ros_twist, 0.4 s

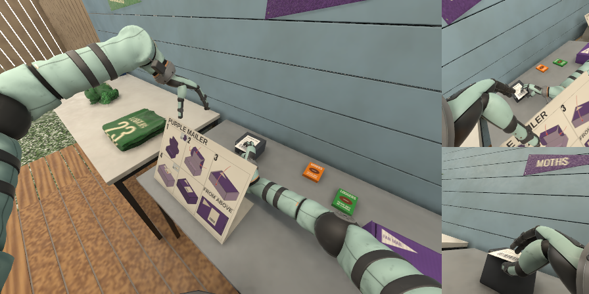R 705 4 85, 78 35 -53, 63 -39 67, 29, tips 13 19 105, 18 60 105, 3 60 105. L 569 169 351, -28 -21 -94, -77 63 9, 81, tips 13 10 103, 18 -88 105, 3 -89 106. Base. Head 9 35. Camera 146 15 597, 73 13 -67, 16 -99 -2

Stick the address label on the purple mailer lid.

right_twist: {linear: {x: 0.030, y: 0.013, z: -0.017}, angular: {x: 0.02, y: -0.02, z: 0.02}}
right_gripper: {position: 0.014}
right_thumb: {thumb_x: 0.000, thumb_y: 0.020, thumb_z: 0.000}
right_index: {index_x: 0.000, index_y: -0.019, index_z: 0.000}
right_middle: {middle_x: 0.000, middle_y: -0.020, middle_z: 0.003}
left_twist: {linear: {x: 0.000, y: 0.000, z: 0.000}, angular: {x: 0.00, y: 0.00, z: 0.00}}
left_gripper: {position: 0.081}
left_thumb: {thumb_x: 0.000, thumb_y: 0.000, thumb_z: 0.000}
left_index: {index_x: 0.000, index_y: 0.000, index_z: 0.000}
left_middle: {middle_x: 0.000, middle_y: 0.000, middle_z: 0.000}
cmd_vel: {linear: {x: 0.000, y: 0.000}, angular: {z: 0.000}}
head: {pan: 0.00, tilt: 0.00}
